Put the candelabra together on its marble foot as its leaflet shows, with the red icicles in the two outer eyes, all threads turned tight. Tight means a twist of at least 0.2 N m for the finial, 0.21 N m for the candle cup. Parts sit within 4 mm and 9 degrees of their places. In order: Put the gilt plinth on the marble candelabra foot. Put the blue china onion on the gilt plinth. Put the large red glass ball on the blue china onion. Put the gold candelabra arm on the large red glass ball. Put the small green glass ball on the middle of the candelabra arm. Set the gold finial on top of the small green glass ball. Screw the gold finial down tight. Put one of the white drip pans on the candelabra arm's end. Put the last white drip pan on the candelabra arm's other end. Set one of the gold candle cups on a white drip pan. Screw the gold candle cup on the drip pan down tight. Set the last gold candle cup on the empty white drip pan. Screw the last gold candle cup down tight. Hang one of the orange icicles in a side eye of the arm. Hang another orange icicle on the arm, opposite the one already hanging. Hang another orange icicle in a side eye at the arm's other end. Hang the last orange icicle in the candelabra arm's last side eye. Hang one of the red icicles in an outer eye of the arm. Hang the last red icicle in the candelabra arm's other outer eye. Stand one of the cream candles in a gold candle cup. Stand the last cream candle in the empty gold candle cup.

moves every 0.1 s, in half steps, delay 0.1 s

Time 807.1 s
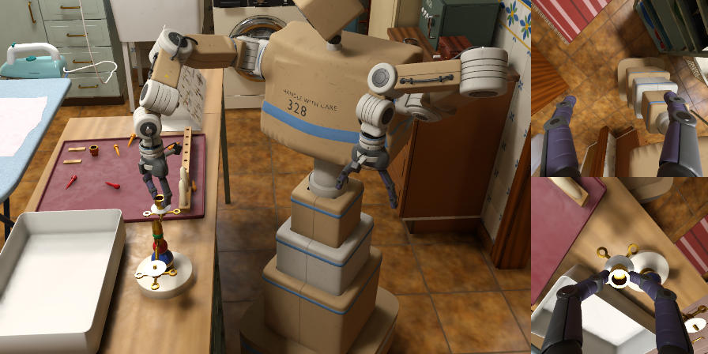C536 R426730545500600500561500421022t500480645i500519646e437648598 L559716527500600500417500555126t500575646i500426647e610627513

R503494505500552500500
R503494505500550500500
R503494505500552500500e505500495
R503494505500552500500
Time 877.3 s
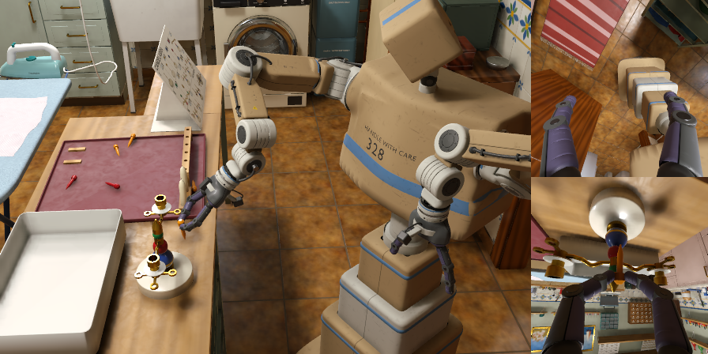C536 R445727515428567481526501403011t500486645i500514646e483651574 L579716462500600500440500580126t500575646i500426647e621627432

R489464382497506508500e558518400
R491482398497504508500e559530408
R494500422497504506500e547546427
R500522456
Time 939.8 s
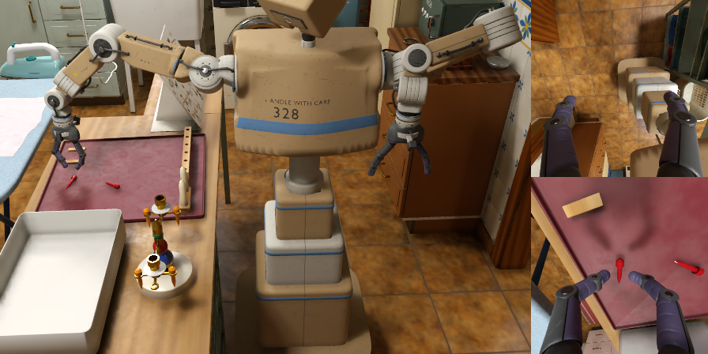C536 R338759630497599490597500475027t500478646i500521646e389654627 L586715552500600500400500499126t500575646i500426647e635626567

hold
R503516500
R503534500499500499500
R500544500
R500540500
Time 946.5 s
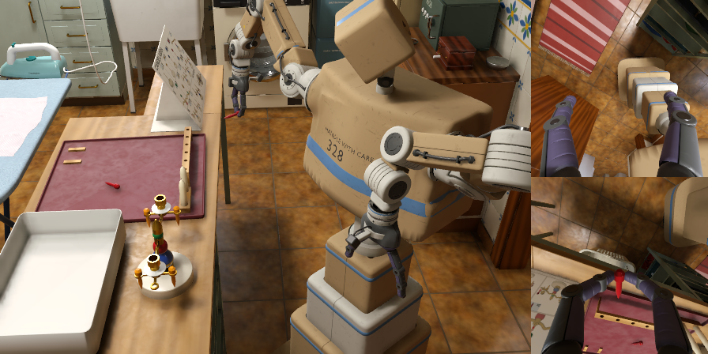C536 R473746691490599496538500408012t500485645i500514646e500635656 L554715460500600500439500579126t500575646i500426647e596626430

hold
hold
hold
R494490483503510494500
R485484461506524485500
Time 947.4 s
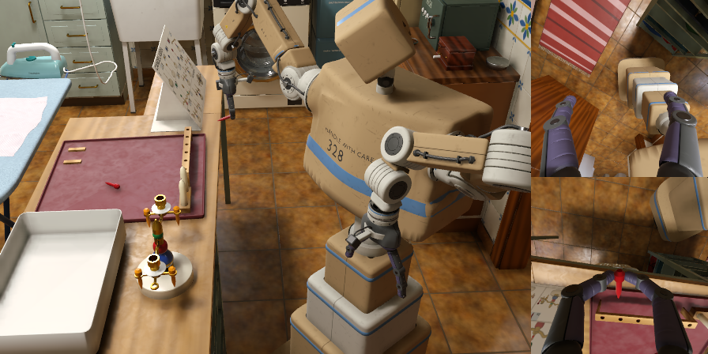C536 R467742678510600501509500400012t500485645i500514646e492630649 L554715460500600500439500579126t500575646i500426647e596626430

R465464391495564460500
R468464389491566463500
R474466384486566465500
R482466383482564470500
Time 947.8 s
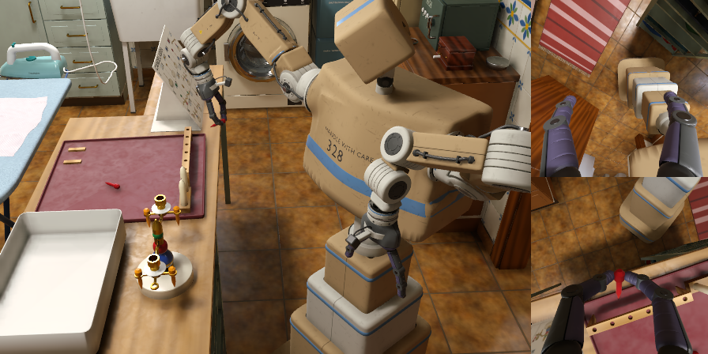C536 R460734655534593488464501407012t500485645i500514646e481631641 L554715460500600500439500579126t500575646i500426647e596626430

R490468386483560476500
R496470384484556482500
R500470381482554484500
R498472383480550486500
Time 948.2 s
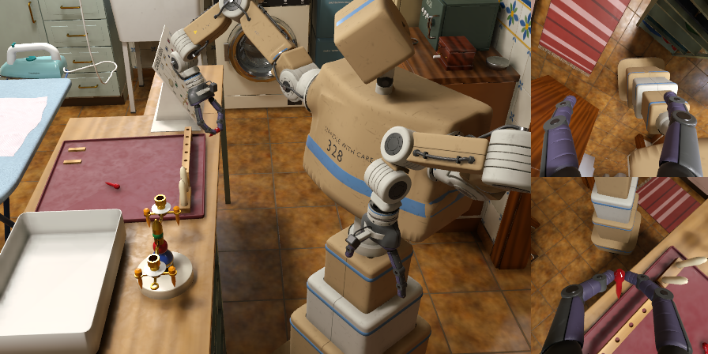C536 R458728627537584460426501433012t500485645i500514646e483635647 L554715460500600500439500579126t500575646i500426647e596626430

R488474385478546487500e530546551
R480476384474540487500e517558544
R470478383470536487500e505572538
R460480386468532488500e489580526
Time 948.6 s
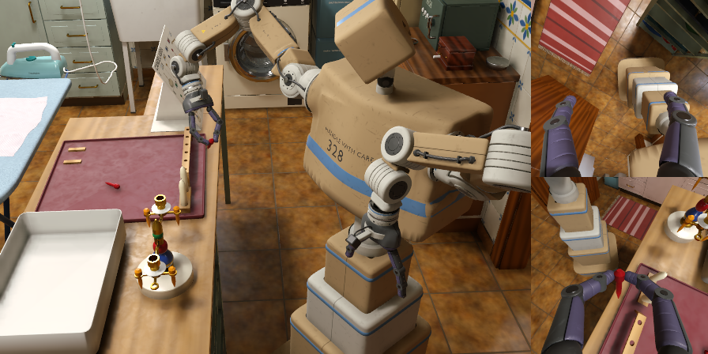C536 R455723605531574441411501454012t500485645i500514646e487642654 L554715460500600500439500579126t500575646i500426647e596626430

R451482391466526488500
R443484394462520488500
R435486395460516489500
R431490399461514491500
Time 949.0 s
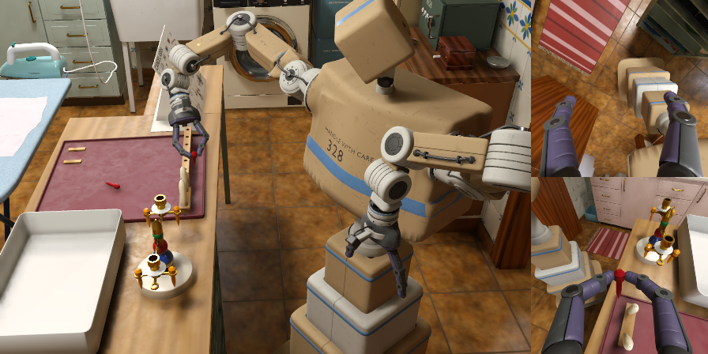C536 R442720580526552419404501471012t500485645i500514646e480663656 L554715460500600500439500579126t500575646i500426647e596626430

R429492400459512493500
R432496403459512493500
R442510418465510494500
R456524439473510497500
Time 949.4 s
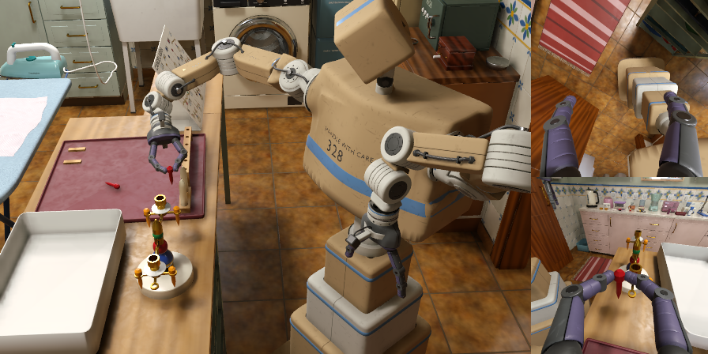C536 R429720561523527406403501477012t500485645i500514646e470678647 L553715460500600500439500579126t500575646i500426647e596626430

R478534466
R495534489
R502520500
R504506500
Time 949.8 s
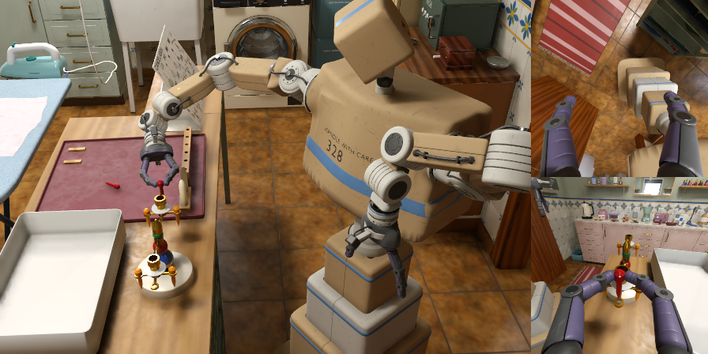C536 R426726557520521404402501479012t500485645i500514646e467685643 L554715460500600500439500579126t500575646i500426647e596626430

hold
hold
R502498500
hold
R504502500
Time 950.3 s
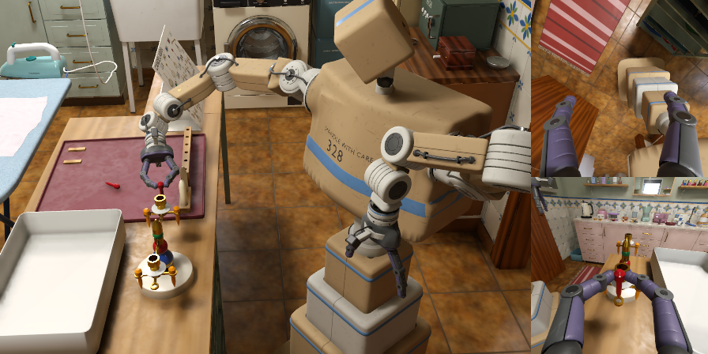C536 R425726557520521404402500480012t500485645i500514646e467685643 L554715460500600500439500579126t500575646i500426647e596626430

R504510500
R504518500
R502524500
R502532500
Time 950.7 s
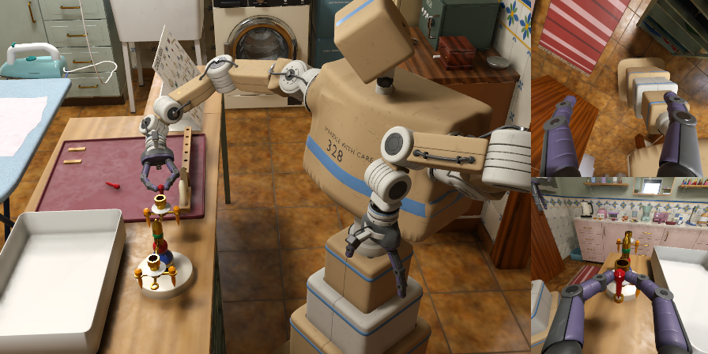C536 R425730557520521404402500480012t500485645i500514646e467687642 L554715460500600500439500579126t500575646i500426647e596626430

R504536500
R504534500
R504526500
R504518500
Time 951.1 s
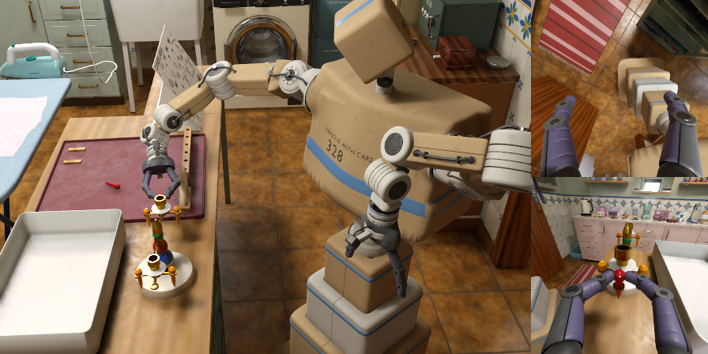C536 R425737557520521404402500480012t500485645i500514646e466690639 L554715460500600500439500579126t500575646i500426647e596626430

R504514500
R504508500
hold
R504498500
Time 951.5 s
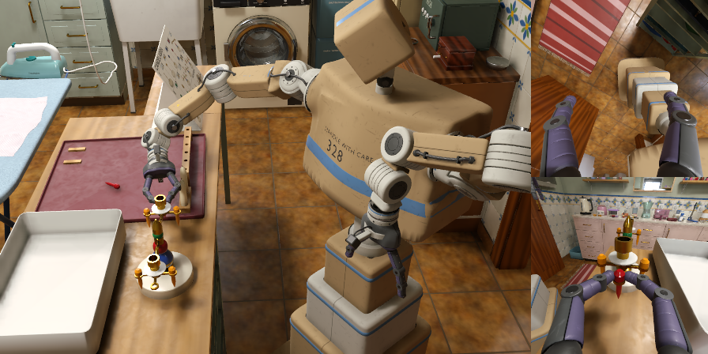C536 R425740557520521404402500480012t500485645i500514646e466692638 L554715460500600500439500579126t500575646i500426647e596626430

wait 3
Rt500507497i500489496
Rt500502499i500496499
Rt500499500i500501500
Rt500497500i500503500
Rt500496500i500505500
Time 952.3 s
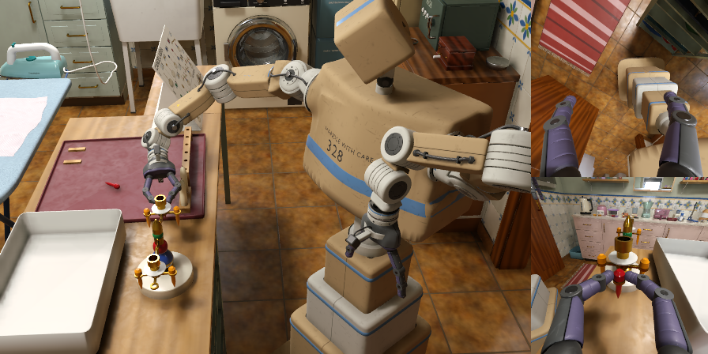C536 R425740557520521404402500480015t500484645i500515646e466692638 L554715460500600500439500579126t500575646i500426647e596626430

Rt500496500
hold
Rt500498500i500503500
R502494502
R499480512t500499501
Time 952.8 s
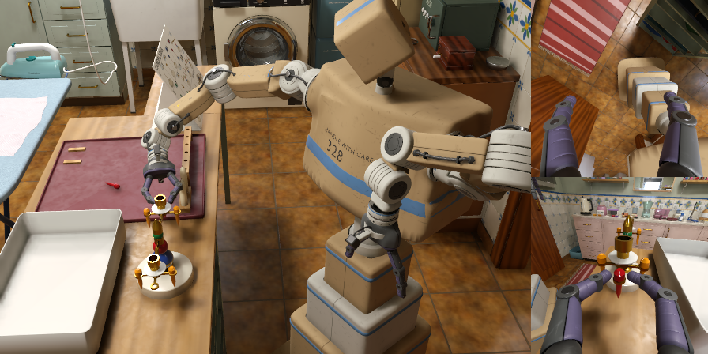C536 R425740557520521404402500480024t500479645i500520646e466692638 L554715460500600500439500579126t500575646i500426647e596626430

R497466527502500500500t500499501
R497460543515498504500
R496468551531496508500
R498488551546494511500
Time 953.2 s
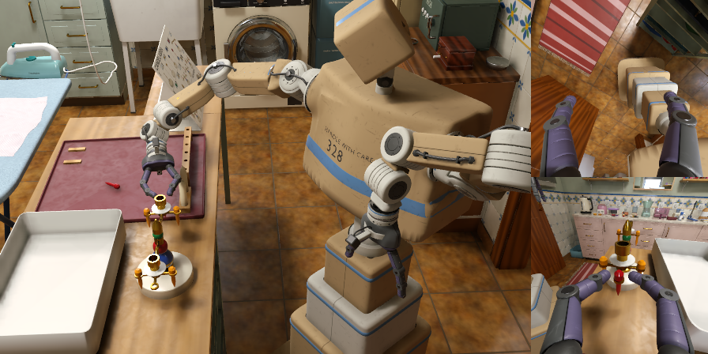C536 R424735563520528406402500479026t500478646i500521646e466683642 L554715460500600500439500579126t500575646i500426647e596626430

R500506548556492511500
R501516544560488515500
R501518542562486517500
R494518537562486517500
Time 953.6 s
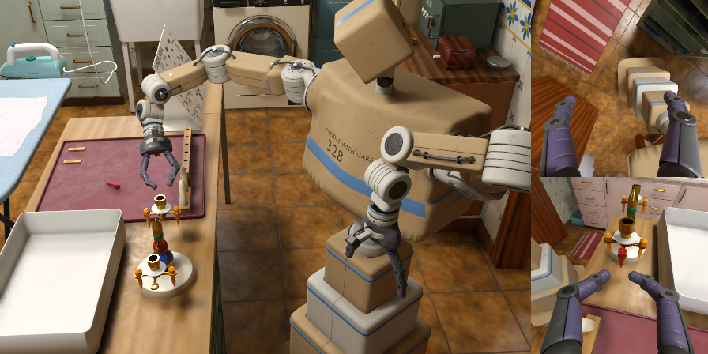C536 R423737572520558421403500475026t500478646i500521646e464676640 L554715460500600500439500579126t500575646i500426647e596626430

R486518532560484517500e465466444
R475520527561482521500e464458436
R465518524559482523500e467454427
R456518521559480525500e467452413
